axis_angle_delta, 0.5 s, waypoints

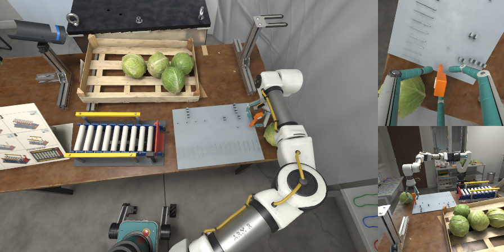R 632 -603 87, 0 0 -100, 100 1 0, 45, tips 0 -30 199, 25 14 199, -25 14 199. Base. Camera 227 -263 868, 41 -2 -91, 3 -100 3

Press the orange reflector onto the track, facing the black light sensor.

position: 0.0 0.0 0.0; rotation: -0.58 0.35 -0.73 0.7; gripper: 1.7; thumb: 0.0 1.3 0.0; index: -1.1 -0.7 0.0; middle: 1.2 -0.7 0.0
base: 0.0 0.1 0.0
